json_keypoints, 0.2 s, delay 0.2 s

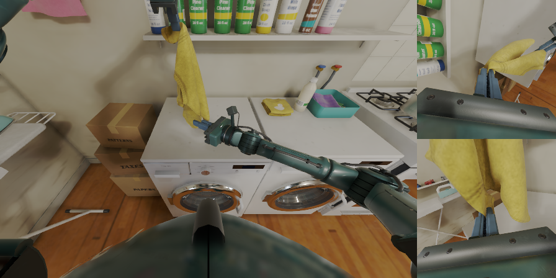R 528 42 1031, 57 82 -7, 82 -58 -1, 3. L 566 83 1317, 64 0 -77, -77 2 -64, 3. Base. Head 0 45. Camera 111 0 1358, 71 0 -71, 0 -100 0
{"right": {"points": [458.8, -55.6, 1038.7, 518.3, 48.9, 1031.1, 536.8, 36.0, 1030.8]}, "left": {"points": [490.1, 82.8, 1409.8, 557.6, 83.2, 1309.9, 575.1, 82.8, 1324.4]}, "base": [0.0, 0.0, 0.000], "head": [0.000, 0.784]}

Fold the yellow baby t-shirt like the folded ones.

{"right": {"points": [458.5, -56.8, 1041.4, 519.2, 46.8, 1032.8, 535.6, 35.3, 1032.7]}, "left": {"points": [490.0, 83.3, 1409.9, 558.6, 83.6, 1310.9, 574.0, 83.3, 1323.6]}, "base": [-0.1, 0.0, 0.000]}
